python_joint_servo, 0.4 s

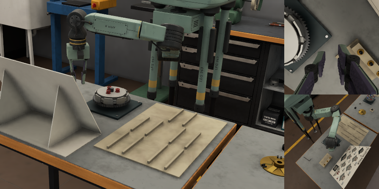R joints -32 113 82 93 66 97 -110, 709 -158 114, -1 0 -100, 73 -69 -1, 23. Torso joints 602. Base. Camera 1826 770 655, -80 -45 -38, -51 86 5
arm.servo_j([-0.559, 1.965, 1.434, 1.622, 1.160, 1.685, -1.927])
arm.gripper.move(0.023)
torso.move(0.602)
base.move(0.000, 0.000, 0.000)

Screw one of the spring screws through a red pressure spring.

arm.servo_j([-0.334, 1.951, 1.558, 1.411, 1.192, 1.641, -2.124])
